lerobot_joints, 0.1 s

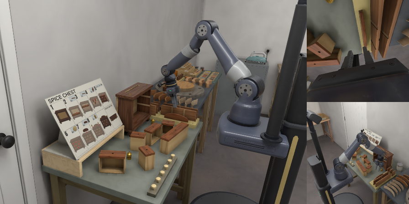R joints 19 52 81 -7 63 -19, 464 -163 144, -29 -1 -96, 7 -100 -1, 32. Torso joints 537. Base. Camera 106 1233 685, 32 -88 -35, -93 -36 5
{"j1.pos": 18.9, "j2.pos": 52.1, "j3.pos": 80.9, "j4.pos": -6.6, "j5.pos": 62.9, "j6.pos": -19.2, "grip.pos": 29, "t1.pos": 537.0, "forward.pos": 0.0, "left.pos": 0.0, "turn_left.pos": 0.0}

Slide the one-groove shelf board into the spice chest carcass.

{"j1.pos": 24.4, "j2.pos": 57.6, "j3.pos": 69.0, "j4.pos": -10.2, "j5.pos": 75.1, "j6.pos": -21.4, "grip.pos": 24, "t1.pos": 537.0, "forward.pos": 0.1, "left.pos": 0.0, "turn_left.pos": 0.0}
